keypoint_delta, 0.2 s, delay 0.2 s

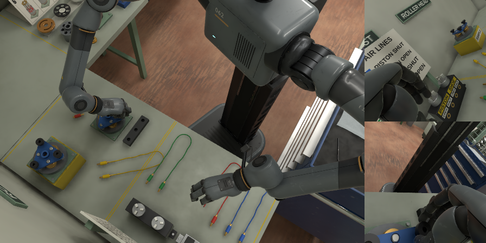R -265 1075 504, 0 100 0, 97 0 24, 19, tips 17 29 123, 25 65 124, 6 65 124, -13 41 58. L 56 953 168, -34 93 -16, 90 37 22, 36, tips 17 -21 124, 26 -73 125, 6 -73 125, -13 -40 67. Camera 2023, -1 92 40, 100 1 0

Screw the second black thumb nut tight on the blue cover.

R503500500518501522482501476t502516495i499493498m500493497r500500500 L501500500495498499503502501t500500500i500500500m500500500r500500500
